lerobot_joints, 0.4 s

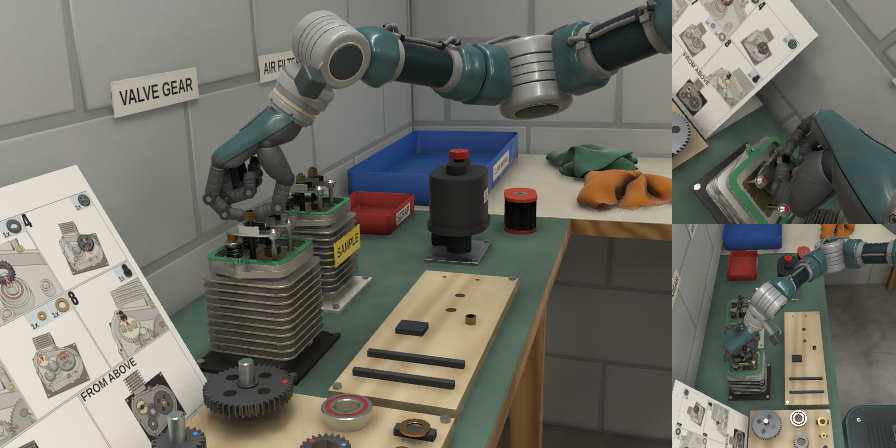R joints 64 30 -65 95 47 -72 38, 616 -13 996, 0 1 -100, 93 36 0, 3, tips 18 34 106, 18 58 107, 7 45 65, -10 42 57, -21 42 52. Torso joints 755. Base. Camera 176 746 1240, 38 -88 -28, -92 -39 -5
{"j1.pos": 64.4, "j2.pos": 30.0, "j3.pos": -65.3, "j4.pos": 94.8, "j5.pos": 46.7, "j6.pos": -72.0, "j7.pos": 37.6, "grip.pos": 3, "thumb_x.pos": 17.6, "thumb_y.pos": 34.0, "thumb_z.pos": 105.8, "index_x.pos": 18.4, "index_y.pos": 58.1, "index_z.pos": 107.2, "middle_x.pos": 6.6, "middle_y.pos": 44.9, "middle_z.pos": 65.3, "ring_x.pos": -10.0, "ring_y.pos": 42.4, "ring_z.pos": 57.4, "little_x.pos": -21.5, "little_y.pos": 41.7, "little_z.pos": 51.8, "t1.pos": 755.5, "forward.pos": 0.0, "left.pos": 0.0, "turn_left.pos": 0.0}

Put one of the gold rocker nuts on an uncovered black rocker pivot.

{"j1.pos": 64.4, "j2.pos": 29.9, "j3.pos": -65.5, "j4.pos": 94.9, "j5.pos": 46.3, "j6.pos": -72.2, "j7.pos": 38.0, "grip.pos": 6, "thumb_x.pos": 9.9, "thumb_y.pos": 33.0, "thumb_z.pos": 105.9, "index_x.pos": 26.4, "index_y.pos": 60.6, "index_z.pos": 107.4, "middle_x.pos": 6.6, "middle_y.pos": 44.9, "middle_z.pos": 68.4, "ring_x.pos": -10.0, "ring_y.pos": 41.4, "ring_z.pos": 60.7, "little_x.pos": -21.1, "little_y.pos": 40.6, "little_z.pos": 54.3, "t1.pos": 755.3, "forward.pos": -0.1, "left.pos": 0.0, "turn_left.pos": 0.0}
